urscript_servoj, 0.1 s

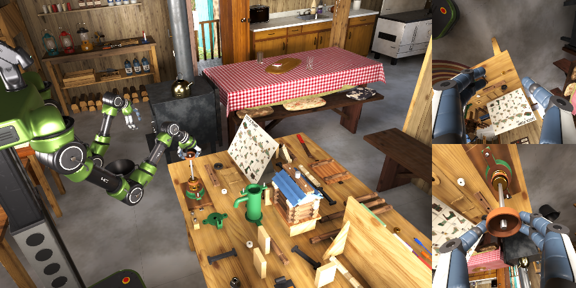R joints -22 26 97 -21 -86 -120, 652 -2 287, 18 32 -93, -81 58 4, 49, tips 0 -34 146, 12 32 147, -12 32 147. L joints 18 13 134 -13 -96 -157, 520 372 374, 29 0 -96, 69 69 21, 62, tips 0 40 145, 12 -39 146, -12 -39 147. Torso joints 719. Base. Camera 77 -1214 1190, 44 72 -54, 83 -56 -7
servoj([-0.3768, 0.4569, 1.6983, -0.3696, -1.4996, -2.0990]) # right
rq_move(156) # right
set_thumb([0.000, -0.034, 0.146]) # right
set_index([0.012, 0.032, 0.147]) # right
set_middle([-0.012, 0.032, 0.147]) # right
servoj([0.3060, 0.2345, 2.3458, -0.2237, -1.6677, -2.7340]) # left
rq_move(130) # left
set_thumb([0.000, 0.040, 0.145]) # left
set_index([0.012, -0.039, 0.146]) # left
set_middle([-0.012, -0.039, 0.147]) # left
set_torso([0.719])
set_base([0.000, 0.000, 0.0000])

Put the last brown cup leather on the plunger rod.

servoj([-0.3771, 0.4546, 1.6931, -0.3699, -1.4924, -2.0961]) # right
rq_move(185) # right
set_thumb([0.000, -0.022, 0.143]) # right
set_index([0.012, 0.022, 0.145]) # right
set_middle([-0.012, 0.024, 0.145]) # right
rq_move(128) # left
set_base([0.000, 0.000, 0.0001])
